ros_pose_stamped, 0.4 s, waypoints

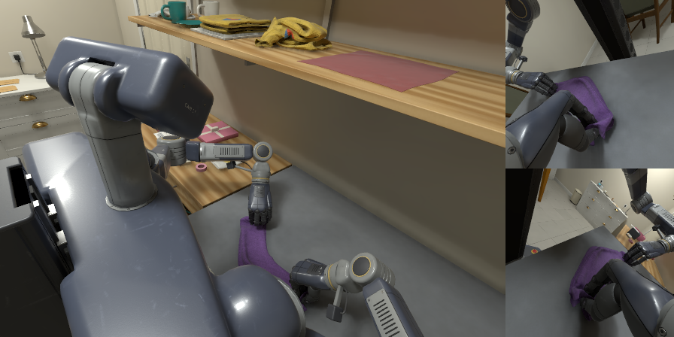R 334 -116 816, -2 9 -100, -24 97 10, 1, tips 16 28 123, 21 44 123, 5 43 123, -13 47 122, -28 49 109. L 409 155 822, -3 -4 -100, 68 73 -5, 1, tips 16 -30 123, 21 -46 124, 5 -46 124, -13 -46 122, -28 -49 109. Base. Camera -33 -331 1495, 54 62 -57, 77 -64 4
right_pose: {position: {x: 0.3345, y: -0.1161, z: 0.8157}, orientation: {x: 0.122, y: -0.991, z: -0.048, w: 0.005}}
right_gripper: {position: 0.0005}
right_thumb: {thumb_x: 0.0160, thumb_y: 0.0279, thumb_z: 0.1232}
right_index: {index_x: 0.0209, index_y: 0.0436, index_z: 0.1233}
right_middle: {middle_x: 0.0048, middle_y: 0.0434, middle_z: 0.1232}
right_ring: {ring_x: -0.0127, ring_y: 0.0466, ring_z: 0.1218}
right_little: {little_x: -0.0276, little_y: 0.0493, little_z: 0.1092}
left_pose: {position: {x: 0.4087, y: 0.1549, z: 0.8222}, orientation: {x: -0.364, y: -0.931, z: 0.022, w: 0.008}}
left_gripper: {position: 0.0006}
left_thumb: {thumb_x: 0.0160, thumb_y: -0.0303, thumb_z: 0.1232}
left_index: {index_x: 0.0212, index_y: -0.0460, index_z: 0.1242}
left_middle: {middle_x: 0.0049, middle_y: -0.0458, middle_z: 0.1244}
left_ring: {ring_x: -0.0128, ring_y: -0.0464, ring_z: 0.1220}
left_little: {little_x: -0.0279, little_y: -0.0491, little_z: 0.1092}
base: {forward: 0.0000, left: 0.0000, turn_left: 0.000}

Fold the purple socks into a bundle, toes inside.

right_pose: {position: {x: 0.3344, y: -0.1159, z: 0.8239}, orientation: {x: 0.122, y: -0.987, z: -0.106, w: 0.011}}
right_gripper: {position: 0.0000}
right_thumb: {thumb_x: 0.0199, thumb_y: 0.0676, thumb_z: 0.1042}
right_index: {index_x: 0.0180, index_y: 0.0246, index_z: 0.1123}
right_middle: {middle_x: 0.0051, middle_y: 0.0354, middle_z: 0.1190}
right_ring: {ring_x: -0.0127, ring_y: 0.0475, ring_z: 0.1218}
right_little: {little_x: -0.0280, little_y: 0.0498, little_z: 0.1091}
left_pose: {position: {x: 0.3822, y: 0.1230, z: 0.8656}, orientation: {x: -0.332, y: -0.940, z: -0.078, w: -0.028}}
left_gripper: {position: 0.0000}
left_thumb: {thumb_x: 0.0198, thumb_y: -0.0692, thumb_z: 0.1041}
left_index: {index_x: 0.0175, index_y: -0.0245, index_z: 0.1120}
left_middle: {middle_x: 0.0056, middle_y: -0.0361, middle_z: 0.1178}
left_little: {little_x: -0.0277, little_y: -0.0496, little_z: 0.1092}
base: {forward: -0.0004, left: 0.0003, turn_left: 0.000}
